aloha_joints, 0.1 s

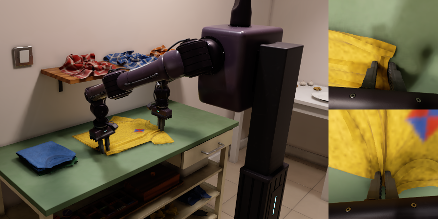R joints 72 17 -108 45 -61 3 31, 585 -195 794, 1 0 -100, 100 0 1, 6. L joints 64 21 -86 42 -66 -5 108, 583 187 795, 0 -13 -99, 0 99 -13, 20. Torso joints 806. Base. Camera -550 1043 1492, 63 -70 -33, -73 -68 4
[1.123, 0.364, -1.498, 0.736, -1.154, -0.087, 1.879, 0.19, 1.265, 0.305, -1.882, 0.786, -1.071, 0.059, 0.545, 0.06, 0.806, 0.000, 0.000, 0.000]

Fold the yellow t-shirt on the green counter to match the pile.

[1.111, 0.373, -1.482, 0.737, -1.139, -0.058, 1.864, 0.16, 1.262, 0.301, -1.884, 0.778, -1.071, 0.063, 0.542, 0.07, 0.806, 0.000, 0.000, 0.000]
